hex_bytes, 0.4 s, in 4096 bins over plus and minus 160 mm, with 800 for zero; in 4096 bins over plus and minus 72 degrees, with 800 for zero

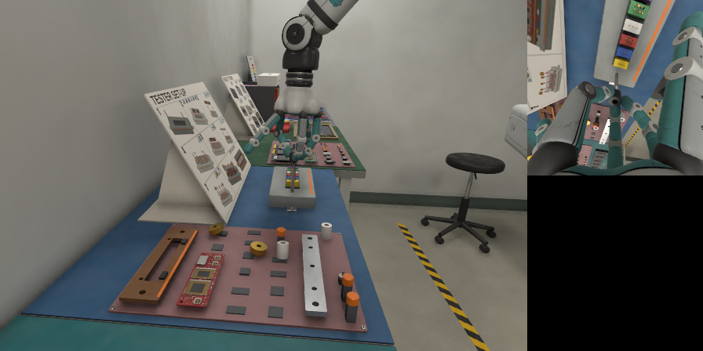R 74 199 744, -3 100 -7, 73 -3 -69, 15, tips 0 -16 146, 111 -36 131, 10 12 148, -9 12 148, -112 -37 129. Camera 322, 1 32 95, 100 -2 0

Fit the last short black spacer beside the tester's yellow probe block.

8097FF839800800800FF4800800800800800800800800800800800800800800800
